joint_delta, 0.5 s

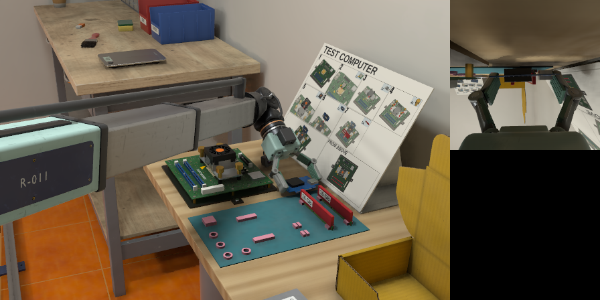R joints -41 78 260 260 -45 -109 -59, 794 442 20, 9 -81 -58, 99 12 -1, 83. Torso joints 695. Base. Camera 205 -542 628, 34 84 -42, 93 -38 -1

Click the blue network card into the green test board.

R510556503503727475198490 B500500500
